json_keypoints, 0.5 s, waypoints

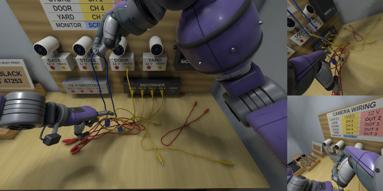R 460 117 391, -23 63 -74, 94 34 0, 0, tips 18 38 107, 19 51 108, 7 45 62, -10 43 56. L 418 188 114, -3 2 -100, -81 58 4, 49, tips 17 -27 106, 26 -139 100, 6 -43 74, -10 -40 66. Base. Head 0 43. Camera 177 0 515, 74 0 -68, 0 -100 0
{"right": {"points": [487.4, 41.7, 480.4, 450.4, 113.6, 391.2, 469.2, 120.4, 391.2], "thumb": [17.9, 38.5, 106.8], "index": [19.4, 50.9, 108.5], "middle": [6.5, 44.9, 62.4], "ring": [-9.9, 43.0, 55.6]}, "left": {"points": [421.3, 185.5, 234.1, 389.4, 208.8, 115.5, 445.6, 168.2, 112.8], "thumb": [17.1, -26.8, 105.9], "index": [25.9, -139.0, 100.3], "middle": [6.3, -43.3, 74.2], "ring": [-10.1, -40.3, 66.1]}, "base": [0.0, 0.0, 0.000], "head": [-0.001, 0.742]}

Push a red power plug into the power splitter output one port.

{"right": {"points": [487.3, 41.6, 480.7, 450.2, 113.6, 391.5, 469.0, 120.4, 391.5], "thumb": [18.9, 50.9, 99.2], "index": [21.5, 39.5, 100.3], "middle": [6.5, 45.0, 62.3], "ring": [-9.9, 42.7, 55.2]}, "left": {"points": [421.4, 189.6, 198.0, 390.1, 212.2, 79.1, 447.3, 171.0, 77.1], "thumb": [17.3, -27.2, 106.6], "index": [26.7, -141.2, 99.4], "middle": [6.3, -43.6, 73.7], "ring": [-10.2, -40.5, 65.3]}}
